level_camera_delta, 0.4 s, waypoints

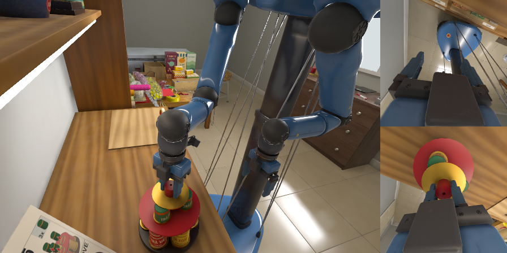R -22 459 382, 0 100 0, -84 0 54, 37. L 278 514 477, 0 100 0, -45 0 89, 94. Base. Camera 645, 4 53 85, 100 -8 0

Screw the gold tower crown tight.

R500500499500594500463 L500500500 B500500500
